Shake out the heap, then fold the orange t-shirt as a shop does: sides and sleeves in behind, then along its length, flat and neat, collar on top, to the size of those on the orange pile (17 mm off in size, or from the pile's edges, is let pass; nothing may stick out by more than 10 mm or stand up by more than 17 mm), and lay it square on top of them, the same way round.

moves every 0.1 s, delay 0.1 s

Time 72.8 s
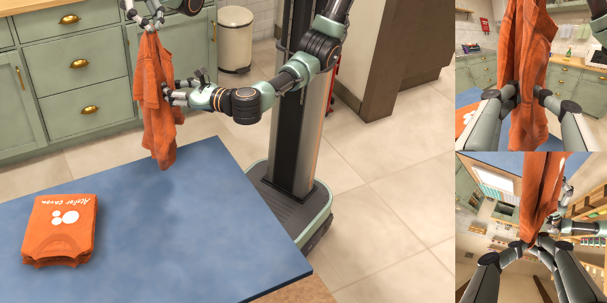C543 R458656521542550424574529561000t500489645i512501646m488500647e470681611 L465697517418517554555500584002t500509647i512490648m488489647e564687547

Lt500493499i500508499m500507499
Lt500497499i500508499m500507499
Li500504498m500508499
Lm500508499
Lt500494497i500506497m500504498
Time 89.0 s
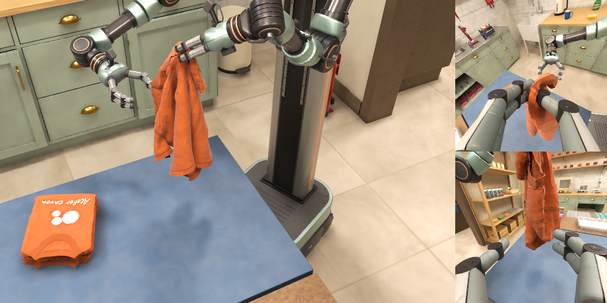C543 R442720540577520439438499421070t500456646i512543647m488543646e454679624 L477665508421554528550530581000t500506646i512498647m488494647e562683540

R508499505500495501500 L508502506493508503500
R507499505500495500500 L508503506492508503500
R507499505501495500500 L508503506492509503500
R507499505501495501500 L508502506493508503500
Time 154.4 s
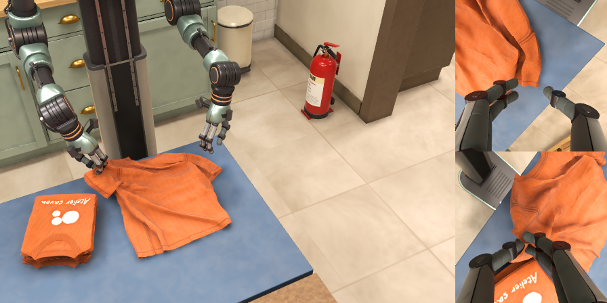C543 R411765511530595507588475459000t500482643i512495644m488496644e358697578 L491767539486597481556524579040t500529645i512471647m488472646e464697621

R513499508 B500485500
R512500507 B500486499
R512499507 B500487499
R512499507 B500487500
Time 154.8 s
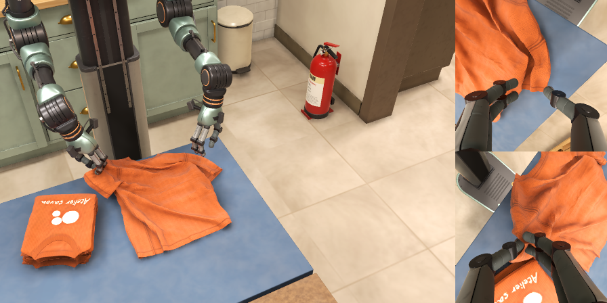C543 R410765511530595507588475459000t500482643i512495644m488496644e359697578 L485767536486597481557524579040t500529645i512471647m488472646e459697618

R510499506 B500489500
R508499505 B500490500
R507499504 B500492500
R506499504 B500493500
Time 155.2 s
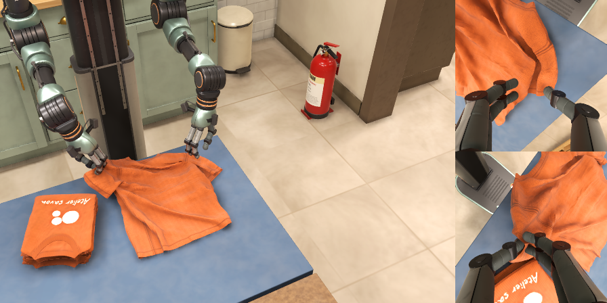C543 R410765511530595507588475459000t500482643i512495644m488496644e359697578 L481767534486597481557524579040t500529645i512471647m488472646e455697616

R504499503 B500495500
R503499503
hold
hold
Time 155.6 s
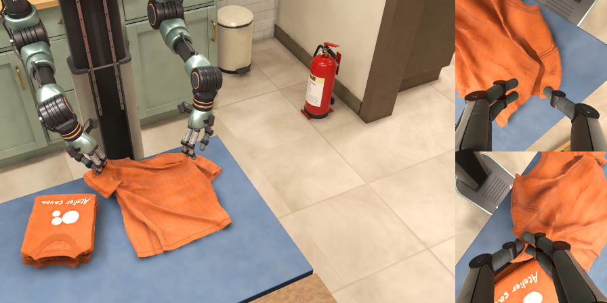C543 R410765511530595507588475459000t500482643i512495644m488496644e359696578 L480767533486597481557524579040t500529645i512471647m488472646e454697615

hold
hold
hold
L501502507501499499500t500499500i500502500m500501500
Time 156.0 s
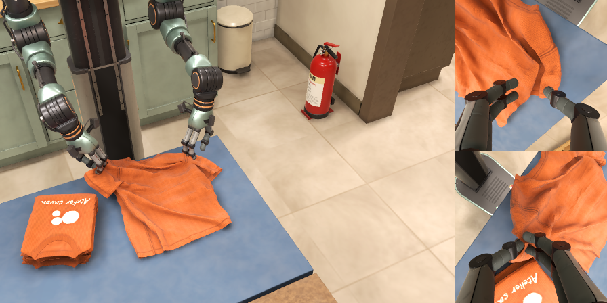C543 R411765511530595507588475459000t500482643i512495644m488496644e359696578 L480767533486597481557524579040t500529645i512471647m488472646e454697615

L503507514503498498500t500496500i500505500m500505500
L505512522505497497500i500505500
L507514526506496496500t500498500i500502500m500502500
L507512525505496496500t500489497i500509498m500508498
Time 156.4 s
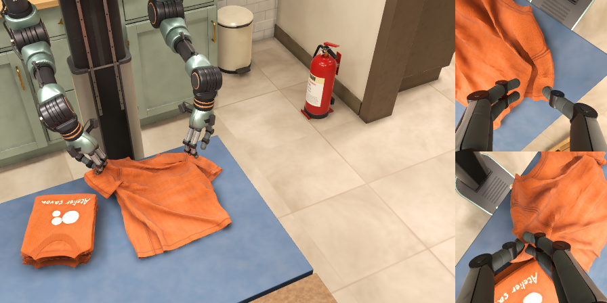C543 R411765511530595507588475459000t500482643i512495644m488496644e359696578 L482771540489598485555518582033t500525645i512476647m488476646e454697619

L504509519504497497500t500497499i500503499m500503499
L502504509502499498500t500490497i500509498m500508498
Lt500504502i500497501m500497501
L500500501
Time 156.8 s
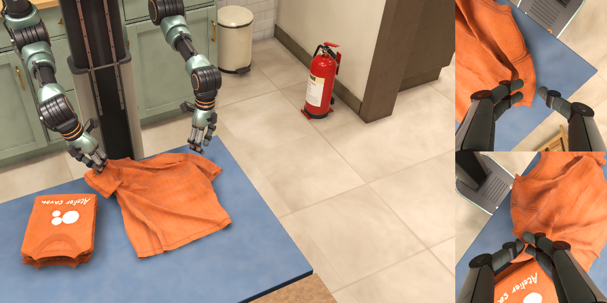C543 R411765511530595507588475459000t500482643i512495644m488496644e359696578 L483774546494599489552512584019t500518643i512482645m488481645e454697622

hold
Lm500498501
L499503500501499500500
L499507500502499499500t500501500
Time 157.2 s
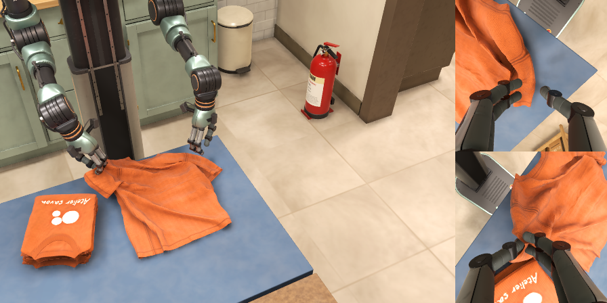C543 R411765511530595507588475459000t500482643i512495644m488496644e359696578 L483774546494599490552512584029t500523645i512478647m488477647e454697621

L499513499502498498500
L499516498503498498500
L499519498503497498500
L499518498503497498500
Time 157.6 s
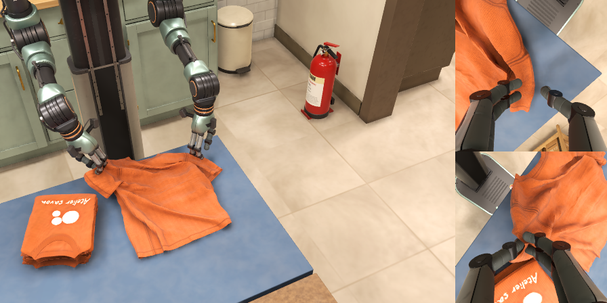C543 R411765511530595507588475459000t500482643i512495644m488496644e359696578 L483781545496600494550507586030t500524645i512477647m488477647e454697617

L499515499503498498500
L499510499502499499500
L499505500
hold
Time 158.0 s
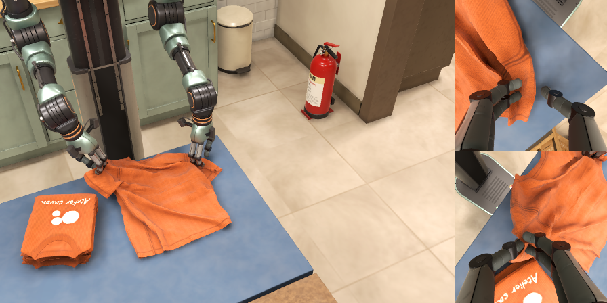C543 R411765511530595507588475459000t500482643i512495644m488496644e359696578 L483786544498600497548504588029t500524645i512478646m488478646e454697613

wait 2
Li500498500
Li500498501
hold
Li500498501
Lt500496500i500502500m500503500
Lt500495500i500504500m500504500
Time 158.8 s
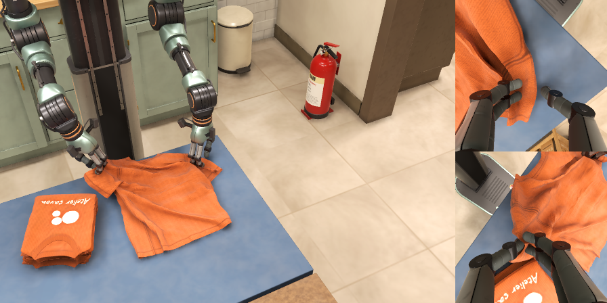C543 R411765511530595507588475459000t500482643i512495644m488496644e359696578 L483786544498600496548504588028t500523645i512478646m488478646e455697614

Lm500504500
Lt500495500i500504500m500504500
Lt500495500i500504500m500504500
Lt500495500
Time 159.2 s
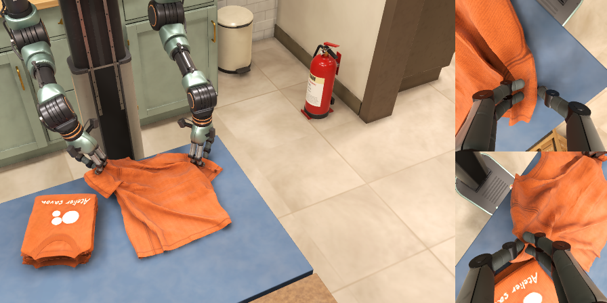C543 R411765511530595507588475459000t500482643i512495644m488496644e359696578 L483786544498600496548504588016t500516645i512483646m488483646e455697613

Lt500495500i500503501m500504501
Lt500495500i500503501
Lt500495500i500504500m500504500
Lt500495500i500505500m500505500
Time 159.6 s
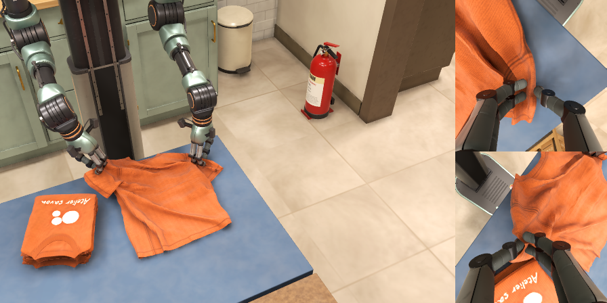C543 R411765511530595507588475459000t500482643i512495644m488496644e359696578 L483786544498600496548504588008t500511645i512486646m488486646e454697613

Lt500495500m500505500
Lt500495500i500504500
Lt500495500i500504500m500504500
Lt500495500i500504500m500504500
